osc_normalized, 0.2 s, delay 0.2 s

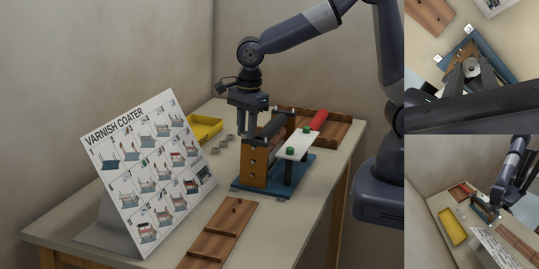R 461 147 161, 0 0 -100, 91 -42 0, 27. Base. Camera 14 1480 705, 37 -85 -37, -92 -40 2

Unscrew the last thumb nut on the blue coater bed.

[0.000, 0.000, 0.000, -0.011, 0.007, 0.726, 1.00, 0.000, 0.000, 0.000]
